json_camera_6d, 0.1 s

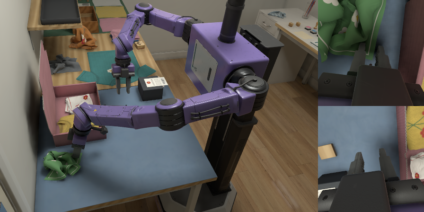R -163 -70 1213, -5 90 43, -95 9 -30, 33. L -341 191 1103, -32 76 56, -10 -62 78, 24. Base. Camera 896, 7 -76 -64
{"right": {"position": [-0.163, -0.070, 1.213], "rotation": [0.311, 0.422, -0.852, -0.949, 0.094, -0.300], "gripper": 0.033}, "left": {"position": [-0.341, 0.191, 1.103], "rotation": [-0.942, -0.199, -0.272, -0.096, -0.615, 0.783], "gripper": 0.024}, "base": [0.000, 0.000, 0.000]}

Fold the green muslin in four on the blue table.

{"right": {"position": [-0.163, -0.070, 1.213], "rotation": [0.311, 0.422, -0.852, -0.949, 0.094, -0.300], "gripper": 0.033}, "left": {"position": [-0.341, 0.194, 1.102], "rotation": [-0.940, -0.197, -0.278, -0.105, -0.608, 0.787], "gripper": 0.020}, "base": [0.000, 0.000, 0.000]}
